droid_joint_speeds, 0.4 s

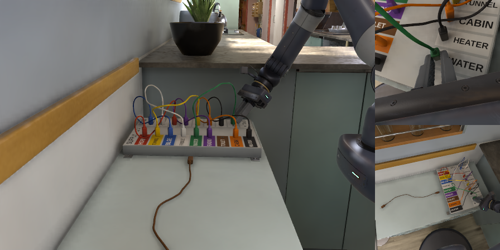R joints 60 50 93 59 54 -132, 417 -304 55, 60 33 -72, 49 -87 1, 13. Torso joints 382. Base. Camera 514 871 383, 5 -96 -29, -100 -6 0

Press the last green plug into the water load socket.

[0.00, 0.03, 0.00, 0.02, -0.01, -0.03, 1.00, 0.000, 0.000, 0.000, 0.000]
